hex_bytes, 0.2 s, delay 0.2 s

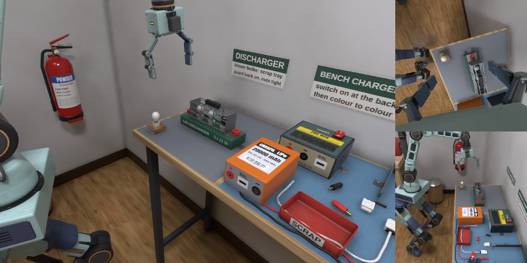R -77 209 767, 9 99 9, 71 -13 69, 138. Base. Camera 417, 1 49 87, 100 -3 0

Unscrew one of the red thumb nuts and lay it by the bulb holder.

8048A092F7FF7FE81F4A3800800800
